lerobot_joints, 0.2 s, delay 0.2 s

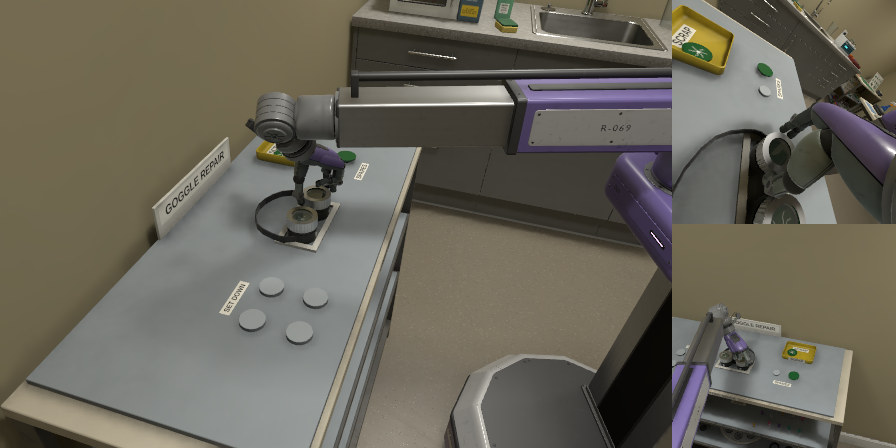R joints 1 86 252 -28 -111 130, 713 -101 906, 0 0 -100, -70 -71 0, 65, tips 15 8 122, 24 87 123, 6 88 123, -9 31 78, -18 32 70. Torso joints 663. Base. Camera 686 752 1467, -2 -80 -60, -100 -2 5
{"j1.pos": 0.8, "j2.pos": 85.6, "j3.pos": 251.6, "j4.pos": -27.8, "j5.pos": -110.7, "j6.pos": 129.9, "grip.pos": 70, "thumb_x.pos": 15.0, "thumb_y.pos": 7.5, "thumb_z.pos": 122.3, "index_x.pos": 23.9, "index_y.pos": 87.3, "index_z.pos": 123.1, "middle_x.pos": 6.3, "middle_y.pos": 87.7, "middle_z.pos": 123.3, "ring_x.pos": -8.6, "ring_y.pos": 31.3, "ring_z.pos": 78.2, "little_x.pos": -18.4, "little_y.pos": 32.3, "little_z.pos": 70.2, "t1.pos": 663.1, "forward.pos": 0.0, "left.pos": 0.0, "turn_left.pos": 0.0}

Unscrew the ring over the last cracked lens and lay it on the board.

{"j1.pos": -1.7, "j2.pos": 87.3, "j3.pos": 254.0, "j4.pos": -28.6, "j5.pos": -111.9, "j6.pos": 128.1, "grip.pos": 70, "thumb_x.pos": 15.2, "thumb_y.pos": 7.6, "thumb_z.pos": 122.3, "index_x.pos": 23.8, "index_y.pos": 87.4, "index_z.pos": 123.0, "middle_x.pos": 6.3, "middle_y.pos": 87.5, "middle_z.pos": 123.3, "ring_x.pos": -8.4, "ring_y.pos": 31.1, "ring_z.pos": 77.7, "little_x.pos": -18.0, "little_y.pos": 32.4, "little_z.pos": 69.8, "t1.pos": 663.0, "forward.pos": -0.1, "left.pos": 0.0, "turn_left.pos": 0.0}
